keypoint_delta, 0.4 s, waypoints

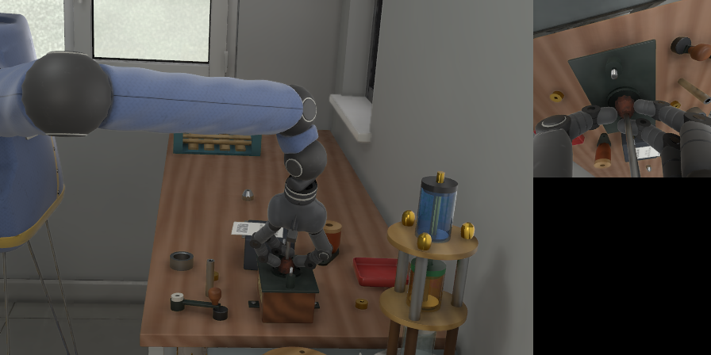R 83 642 1420, -3 93 36, -98 -11 18, 11, tips 0 -19 160, 15 26 162, -15 4 159. Base. Camera 737, 2 31 95, 100 -6 0

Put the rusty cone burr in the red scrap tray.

R510495504465499504487501489t500522483i500475485m500499499 B500500500
